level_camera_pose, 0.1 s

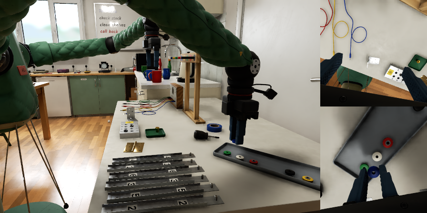R 222 228 552, 1 100 0, 19 0 -98, 22. L -39 24 1019, 0 100 0, 35 0 -94, 110. Camera 294, 0 23 97, 100 1 0
R556557388501600500519500402022 L490506505500600500535500406110

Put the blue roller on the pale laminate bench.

R545556396500600500518500402020
